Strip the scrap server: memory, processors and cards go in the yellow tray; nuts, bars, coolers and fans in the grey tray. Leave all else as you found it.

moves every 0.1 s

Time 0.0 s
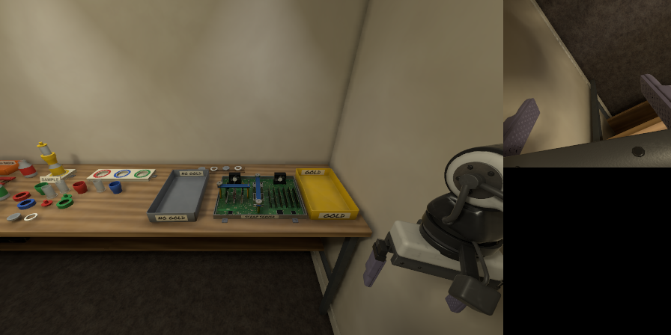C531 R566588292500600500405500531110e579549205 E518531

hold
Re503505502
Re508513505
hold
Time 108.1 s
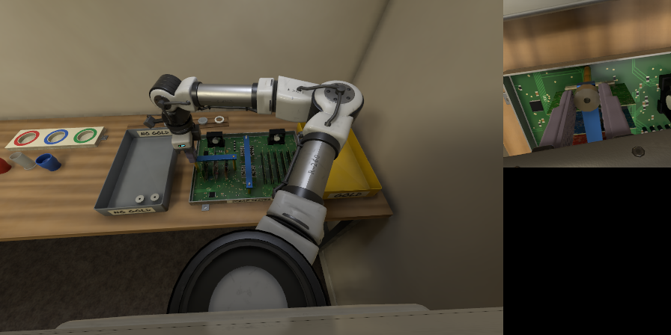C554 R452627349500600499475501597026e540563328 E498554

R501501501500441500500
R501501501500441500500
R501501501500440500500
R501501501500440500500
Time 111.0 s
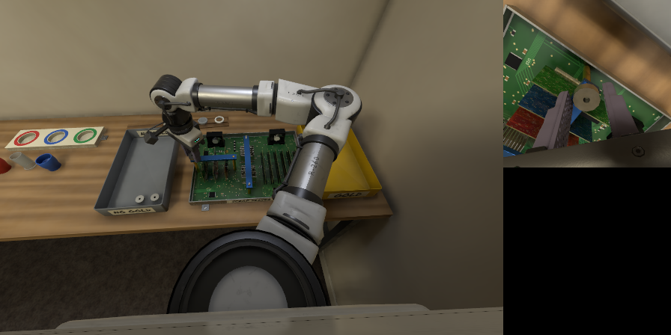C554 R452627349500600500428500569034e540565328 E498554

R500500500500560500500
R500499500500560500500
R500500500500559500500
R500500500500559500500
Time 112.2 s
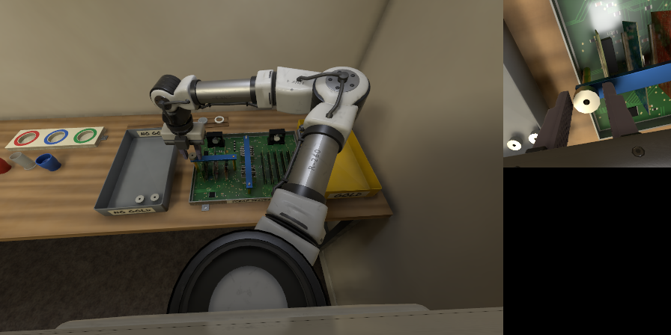C554 R452627349500600500600500491034e539555327 E498554

R500500500499560500500e496491499
R500500500499559500500
R500500500500559500500
R500499500500560499500
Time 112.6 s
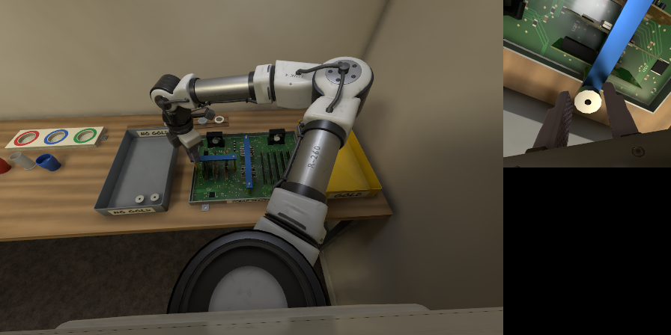C554 R452627349500600499561500420034e538550326 E498554

R500500500500556500500e496490498
R500500500500537500500
hold
hold
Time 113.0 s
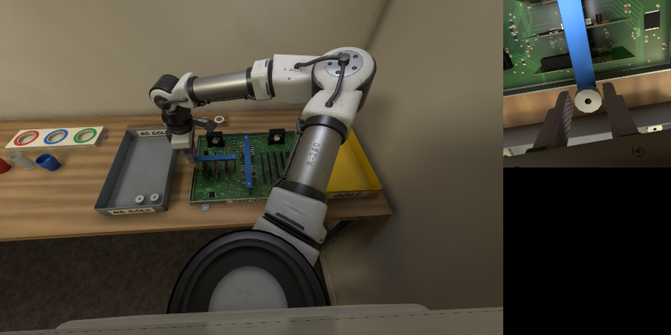C554 R452627349500600500511500401034e537547325 E498554

R500500500500500500485
hold
hold
hold
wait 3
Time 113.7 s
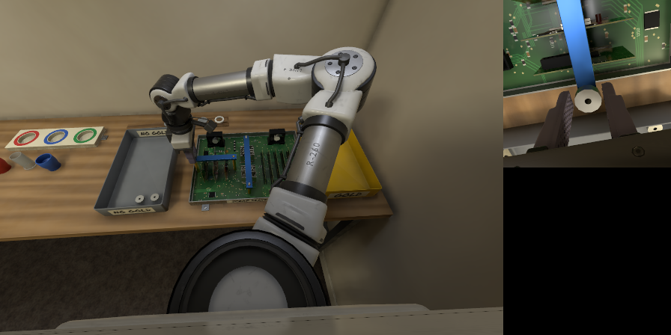C554 R452627349500600499511499401026e537547325 E498554

hold
hold
hold
R499500501500477500504
R500500501500454500500
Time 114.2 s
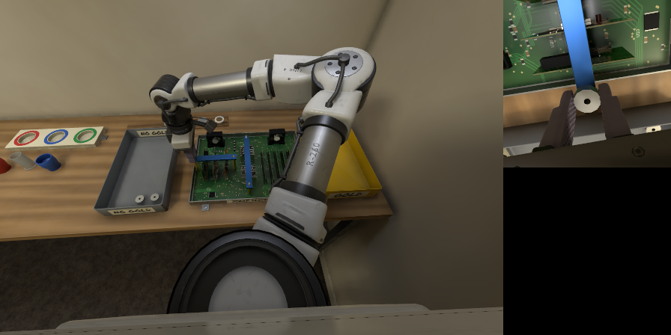C554 R452627349500600499521499402026e537548326 E498554

R500500501500441500500
R500500501500440500500
R500500500500440500500
R500500500500441500500
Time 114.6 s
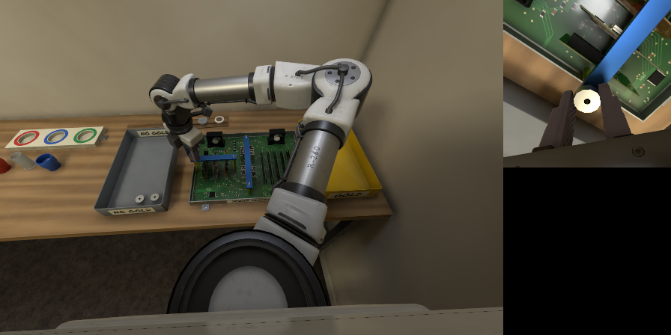C554 R452627349500600499586499448026e539552327 E498554

R500500500500441501500
R500500500500440501500
R500500500500440500500
R500500500500440500500
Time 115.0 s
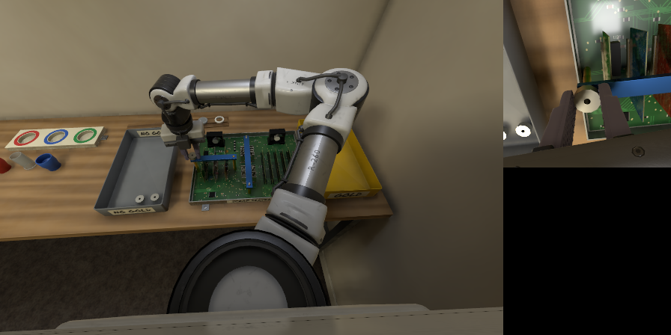C554 R452627349500600499596500528026e539557327 E498554

R501500500500440501500
R501500500500440501500
R501500500500440500500
R501500500500441500500
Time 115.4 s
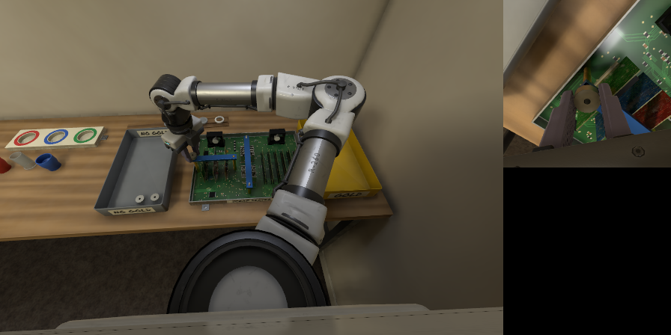C554 R452627349500600500545500589026e540560328 E498554

R501500501500441500500
R501500501500440500500
R501500501500440500500
R501500501500440500500
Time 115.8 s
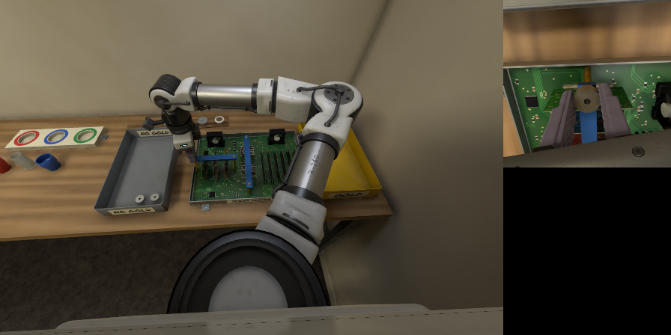C554 R452627349500600499465501594026e540563328 E498554

R501500501500441500500
R501500501500441500500
R501500501500440500500
R501500502500440500500
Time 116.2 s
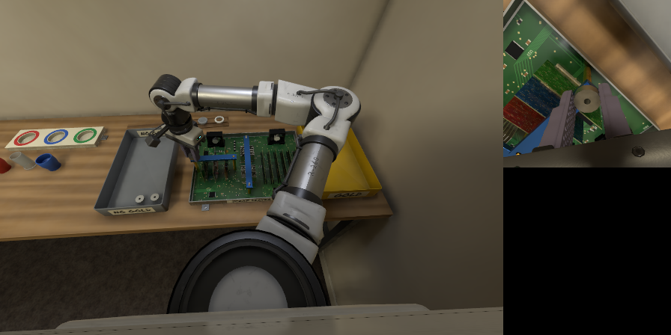C554 R452627348500600499407501538026e540566329 E498554

R501500502500440500500
R501500502500441501500
R501501502500441501500
R501501502500440501500
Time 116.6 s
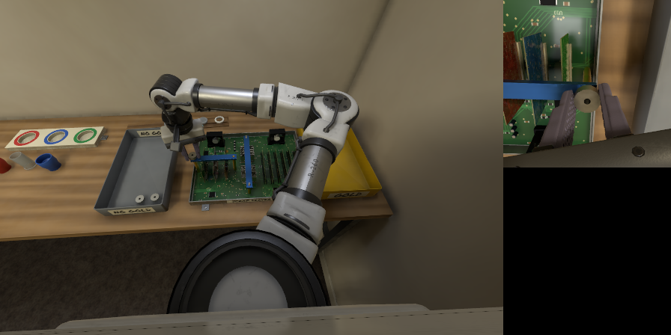C554 R452627349500600499409500458026e540568329 E498554

R501501502501440500500
R500501502501444500510
R500501502500464500508
R500501501500485500500
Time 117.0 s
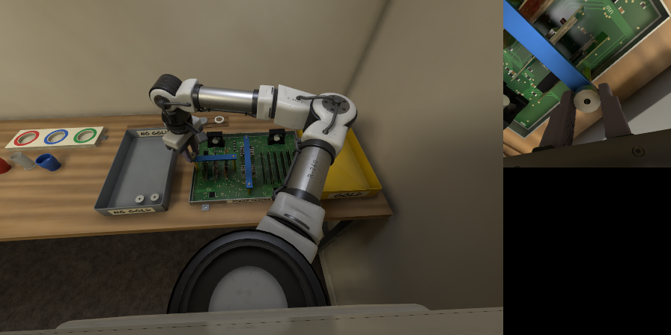C554 R452627349500600499460499409026e540570329 E498554

hold
R500500500
hold
hold
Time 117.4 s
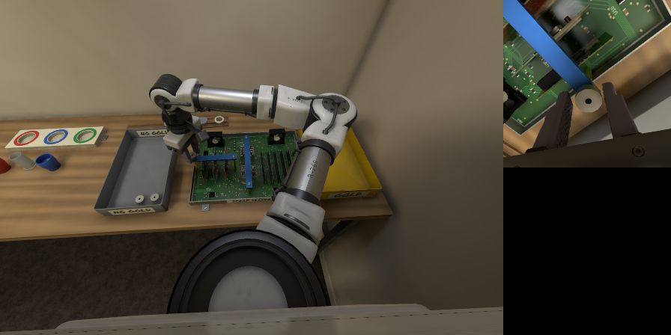C554 R452627349500600499462499408034e540569329 E498554

hold
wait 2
R500500500500522500500
R500500500500544500500e500501500
R500500500500556500500
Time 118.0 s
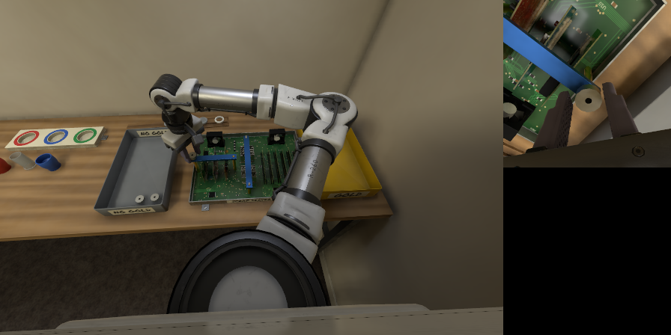C554 R452627349500600499437500422034e540569329 E498554

R500500500500557500500
R500500500500557500500
R500500500500557500500
R500500500500558500500
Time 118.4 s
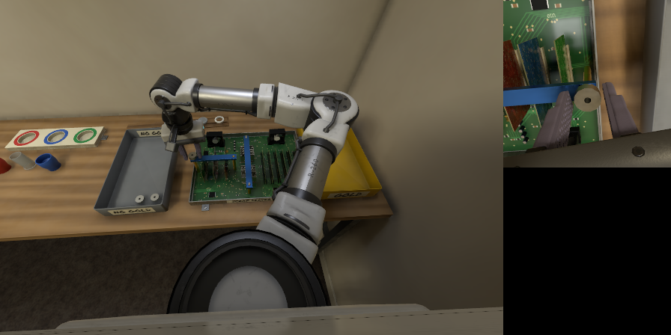C554 R452627349500600499401500489034e540568329 E498554

R500500500500558500500
R500500500500557500500e499497500
R500500500500557500500
R500500500500558500500
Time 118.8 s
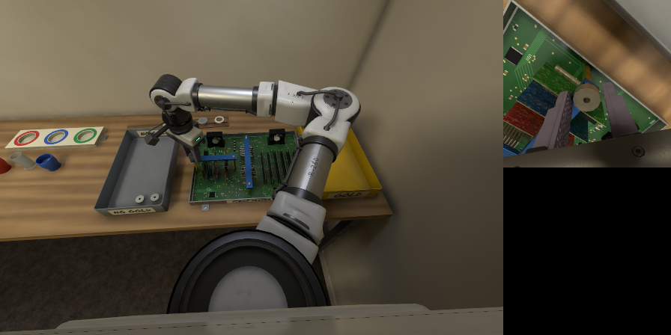C554 R452627349500600499423501564034e540566329 E498554

R500500500500558500500
R500499500500557500500
R500499500500557500500
R500500500500557500500
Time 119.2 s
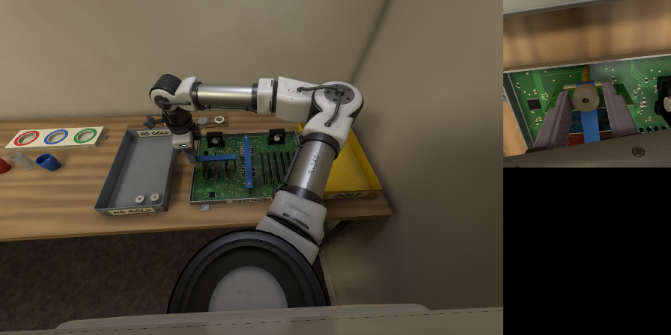C554 R452627349500600499491501600034e540562328 E498554

R500500500500558500500e500495499
R500500500500558500500
R500500500500557500500
R500500500500557500500
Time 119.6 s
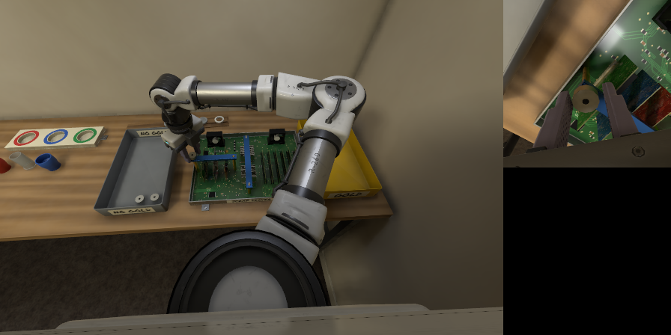C554 R452627349500600500565500576034e540559328 E498554

R500500499500557500500
R500500500500558500500
R500500500500558500500e499493499
R500500500499557500500
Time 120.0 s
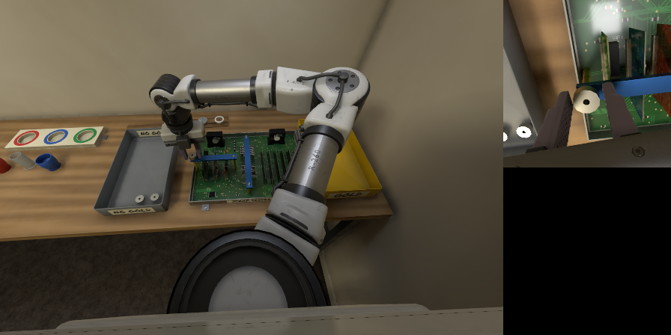C554 R452627349500600500600500506034e539556327 E498554

R499500500499557500500
R500499500500557500500
R500499500500558499500
R500500500500558500500
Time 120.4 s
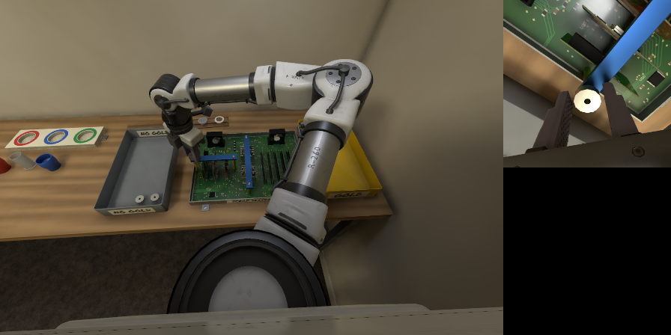C554 R452627349500600499575500433034e539551326 E498554

R500500500500554500500e497491498
R500500500500535500500
hold
hold
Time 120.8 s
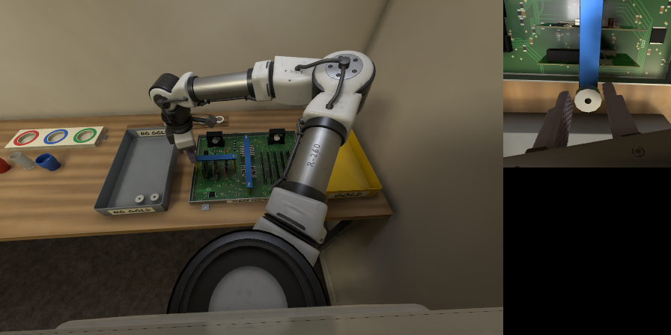C554 R452626349500600500532500405034e538548326 E498554

R500500500500500500485
hold
hold
hold
hold
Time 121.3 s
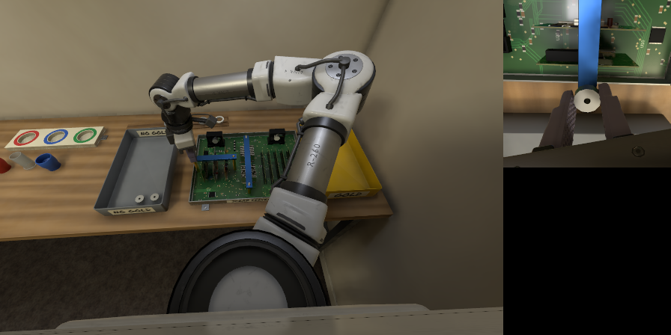C554 R452626349500600499532499405025e538548326 E498554

hold
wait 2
R500500501500478500500
R500500501500456500500
R500500501500443500500
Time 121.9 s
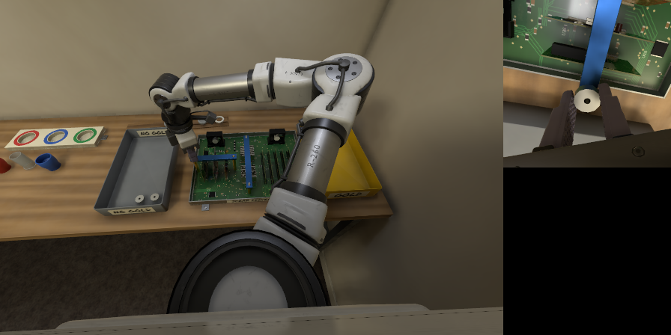C554 R452626349500600499557499418025e538550326 E498554

R500499501500443500500
R500499500500443501500
R500499500500443501500
R500499500500442500500
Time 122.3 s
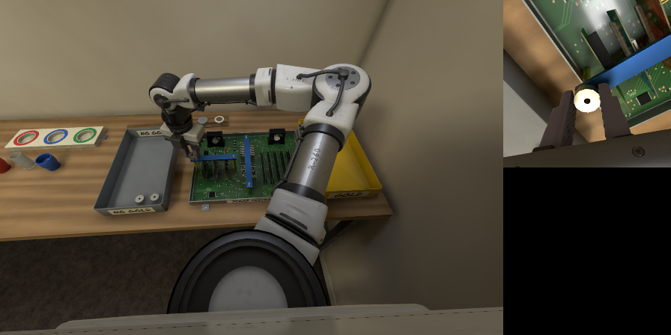C554 R452626349500600499599500483025e539555327 E498554

R500499500501442500500
R500499500500442501500
R501499500500443501500
R501499500500443501500
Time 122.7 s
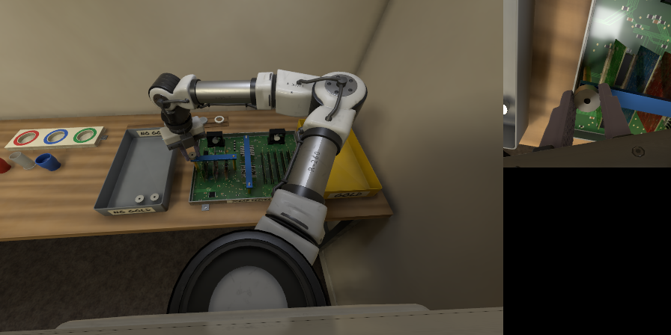C554 R452626349500600499581500559025e540558328 E498554

R501498501500442501500
R501498501500442500500
R501498501500443500500
R501498501500443501500
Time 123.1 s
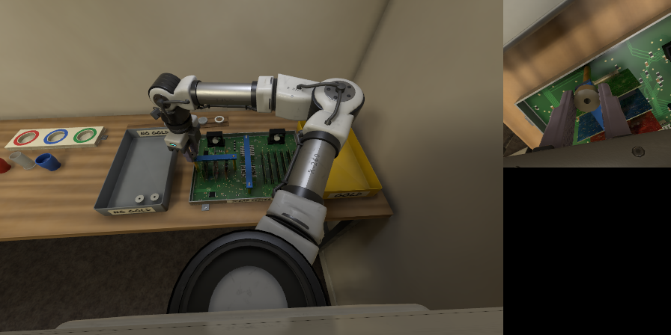C554 R452626349500600499515501599025e540562328 E498554

R501498501500443501500
R501498501500442500500
R501498501501442500500
R501498501501443500500
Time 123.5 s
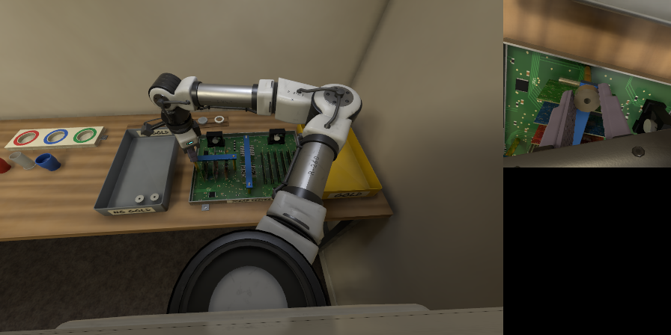C554 R452626348500600499439501579025e540565328 E498554

R501498501500443500500
R501497501500443500500
R501497501501442500500
R501497501501442501500
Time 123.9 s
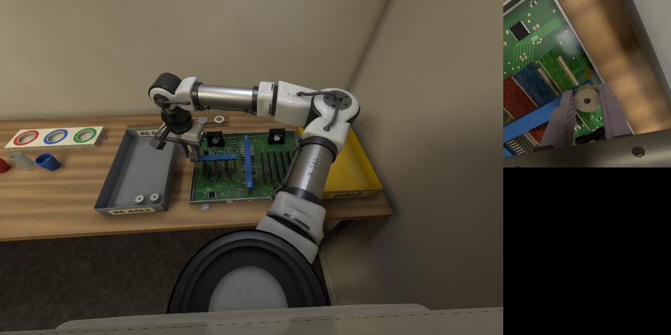C554 R452626348500600499401500513025e540567329 E498554

R501497502500443501500
R501497502500443500500
R501497502501443500500
R501497501501442501500
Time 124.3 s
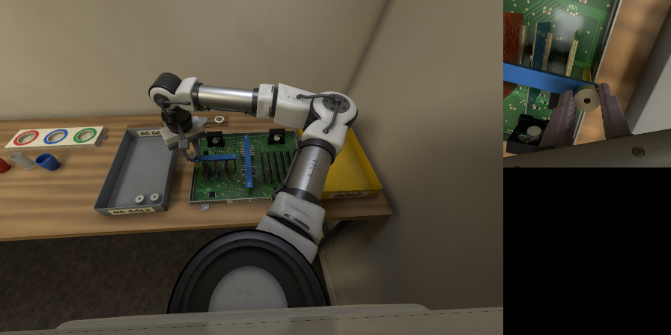C554 R452626348500600499421500438025e540569329 E498554

R501497501501446501500
R501497501501465500500
R500499501500485500500
hold
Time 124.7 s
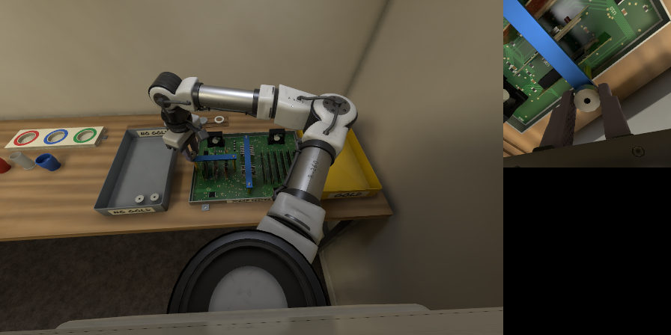C554 R452625349500600499462499407025e540570329 E498554

hold
hold
R499491500501501500490
R497483499500502500500
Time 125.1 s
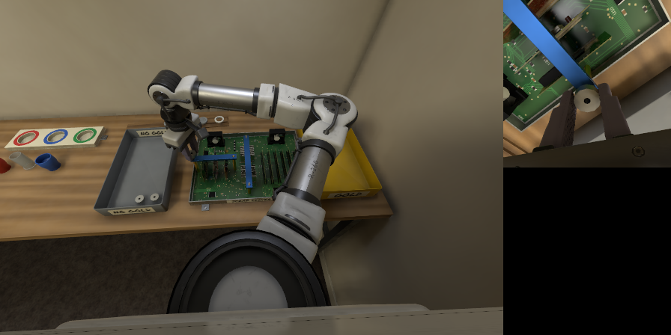C554 R452623349500600500462500407025e540569329 E498554

R487483494500506500500
R477492487500511500500
R465503482500516500500
R459513479500519500500
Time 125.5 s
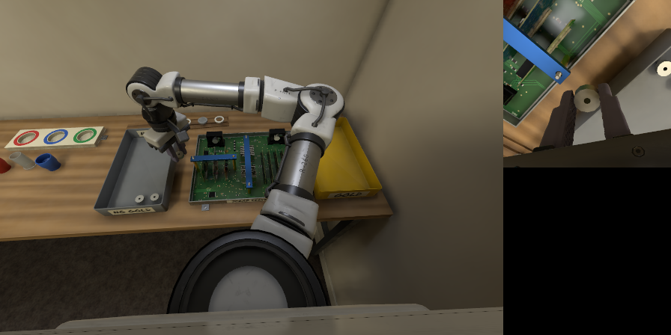C554 R442621344500600499447500415025e533566332 E498554

R456518478500520500500e462507514
R457520477500520501500e460509512
R457519477500521501500e458511511
R456519477500521501500e458510509
